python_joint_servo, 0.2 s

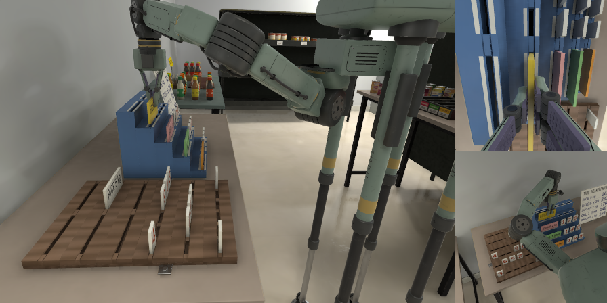R joints -41 115 78 93 64 99 33, 711 -90 203, 0 0 -100, -100 0 0, 5. Torso joints 598. Base. Camera 540 790 400, -6 -92 -38, -100 6 3
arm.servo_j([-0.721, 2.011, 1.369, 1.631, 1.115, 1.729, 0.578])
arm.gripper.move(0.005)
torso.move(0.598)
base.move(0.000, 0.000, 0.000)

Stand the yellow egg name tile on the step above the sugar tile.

arm.servo_j([-0.722, 2.006, 1.373, 1.637, 1.119, 1.724, 0.576])
arm.gripper.move(0.000)
